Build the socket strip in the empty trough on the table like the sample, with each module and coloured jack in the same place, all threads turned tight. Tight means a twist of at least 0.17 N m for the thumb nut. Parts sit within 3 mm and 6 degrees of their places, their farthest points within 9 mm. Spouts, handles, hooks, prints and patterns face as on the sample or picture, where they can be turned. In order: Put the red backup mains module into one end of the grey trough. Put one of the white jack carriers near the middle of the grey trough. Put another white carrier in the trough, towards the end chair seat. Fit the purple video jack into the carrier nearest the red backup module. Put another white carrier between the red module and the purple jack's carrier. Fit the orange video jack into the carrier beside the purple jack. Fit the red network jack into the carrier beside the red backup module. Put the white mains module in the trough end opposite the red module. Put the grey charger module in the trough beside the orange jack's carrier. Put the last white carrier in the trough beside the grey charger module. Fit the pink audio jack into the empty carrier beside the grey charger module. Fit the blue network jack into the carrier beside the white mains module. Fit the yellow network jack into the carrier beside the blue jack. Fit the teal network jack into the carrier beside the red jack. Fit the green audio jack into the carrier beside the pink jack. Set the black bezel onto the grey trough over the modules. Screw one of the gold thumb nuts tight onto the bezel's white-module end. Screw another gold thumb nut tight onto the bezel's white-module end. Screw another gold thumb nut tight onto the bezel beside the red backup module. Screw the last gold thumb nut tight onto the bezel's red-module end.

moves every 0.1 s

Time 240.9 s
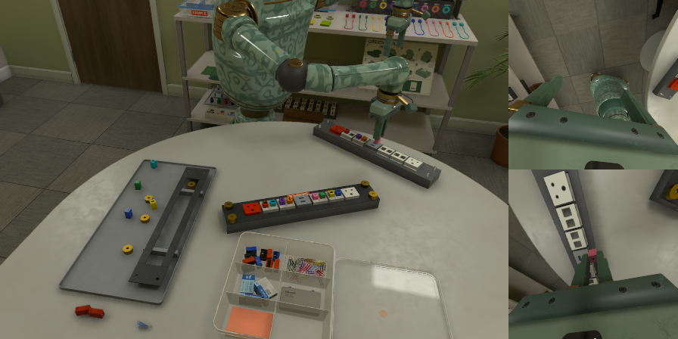C537 R600667515499600501430500429014e528613509 L631635618500600500438500422110e629592690

R522515510
R508515503
R501510500
hold
hold
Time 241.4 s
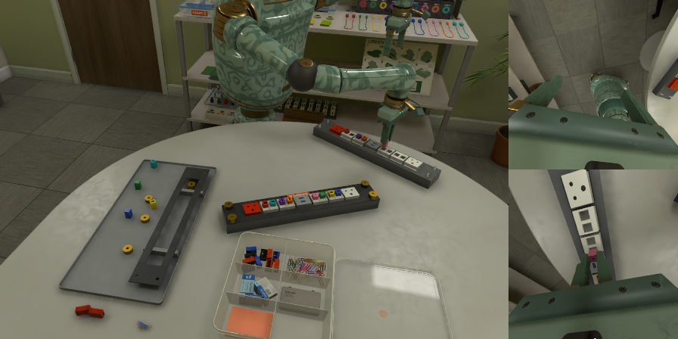C537 R606673518500600500430500429014e534615514 L631635618500600500438500422110e629592690

hold
hold
hold
R499499499
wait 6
R499503500
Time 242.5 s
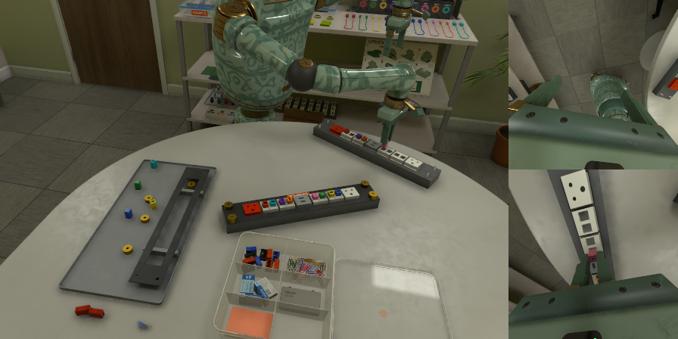C537 R606673518500600500430500429014e533615514 L631635618500600500438500422110e629592690

R499506501
R499506501
R499505501
R499506501
R499507501
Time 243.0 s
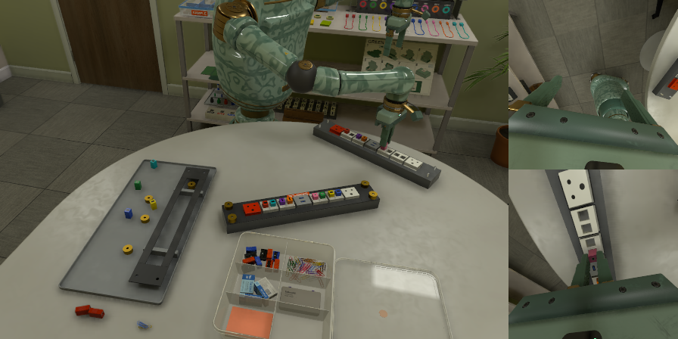C537 R606675518500600500430500429014e533617515 L631635618500600500438500422110e629592690

R500509500
R500510500
R499512500
R499513500
R499511500
